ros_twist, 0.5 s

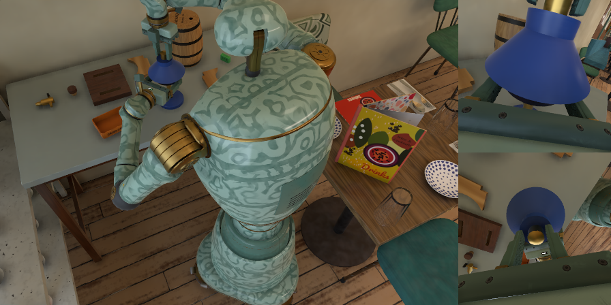R 522 9 1045, 0 1 -100, -92 -39 0, 36. L 520 9 937, 41 -91 -8, -91 -41 0, 90. Base. Camera -393 487 1850, 45 -39 -81, -64 -77 2

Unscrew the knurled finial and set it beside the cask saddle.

right_twist: {linear: {x: 0.000, y: 0.001, z: 0.001}, angular: {x: 0.01, y: 0.01, z: -1.88}}
right_gripper: {position: 0.036}
left_twist: {linear: {x: 0.000, y: 0.000, z: 0.000}, angular: {x: 0.00, y: 0.00, z: 0.00}}
left_gripper: {position: 0.079}
cmd_vel: {linear: {x: 0.000, y: 0.000}, angular: {z: 0.000}}
